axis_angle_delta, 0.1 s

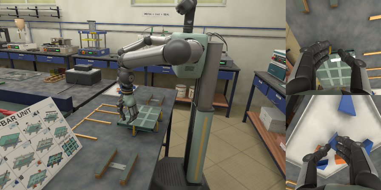R 545 -468 917, 0 0 -100, -83 -56 0, 12, tips 0 -16 145, 23 13 147, 0 14 147, -23 14 147. L 409 374 991, -1 1 -100, 88 -48 -1, 22, tips 0 21 145, 23 -19 147, 0 -19 146, -23 -18 146. Base. Camera 330 1220 1456, 0 -93 -36, -100 -1 3

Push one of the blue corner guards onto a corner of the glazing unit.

right position: -0.5 1.6 1.8; rotation: -0.11 -0.07 -0.99 3.5; gripper: 0.0; thumb: 0.0 2.7 -1.5; index: 0.0 -1.4 -0.6; middle: 0.0 -1.3 -0.6; ring: 0.0 -1.4 -0.6
left position: 0.0 0.0 0.0; gripper: 2.1; thumb: 0.0 0.0 -0.1; index: 0.0 0.0 -0.1; middle: 0.0 0.0 0.0; ring: 0.0 0.0 0.0
base: 0.0 0.0 0.0
